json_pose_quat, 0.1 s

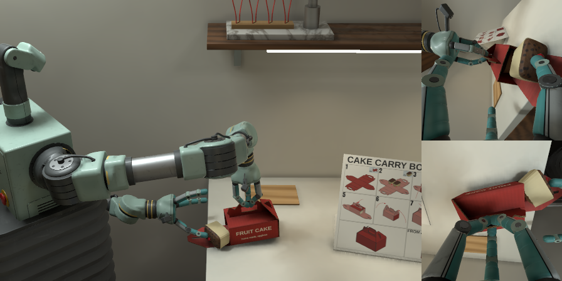R 591 -283 125, 9 -8 -99, -29 95 -10, 0, tips 0 -7 146, 7 0 145, -8 5 147. L 484 -190 96, 79 -61 -1, -44 -56 -70, 142, tips 0 82 146, 71 -41 147, -71 -41 147. Base. Camera -366 -1282 1102, 55 68 -48, 78 -63 0
{"right": {"position": [0.591, -0.283, 0.125], "rotation": [0.039, -0.147, 0.987, -0.044], "gripper": 0.000, "thumb": [0.000, -0.007, 0.146], "index": [0.007, 0.000, 0.145], "middle": [-0.008, 0.005, 0.147]}, "left": {"position": [0.484, -0.190, 0.096], "rotation": [0.040, -0.536, 0.467, -0.703], "gripper": 0.142, "thumb": [0.000, 0.082, 0.146], "index": [0.071, -0.041, 0.147], "middle": [-0.071, -0.041, 0.147]}, "base": [0.000, 0.000, 0.000]}

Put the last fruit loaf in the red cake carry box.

{"right": {"position": [0.591, -0.284, 0.125], "rotation": [0.038, -0.146, 0.988, -0.044], "gripper": 0.012, "thumb": [0.000, 0.009, 0.137], "index": [-0.013, -0.008, 0.131], "middle": [0.014, -0.009, 0.130]}, "left": {"position": [0.484, -0.196, 0.083], "rotation": [-0.038, -0.596, 0.419, -0.684], "thumb": [0.000, 0.084, 0.146], "middle": [-0.070, -0.041, 0.147]}}
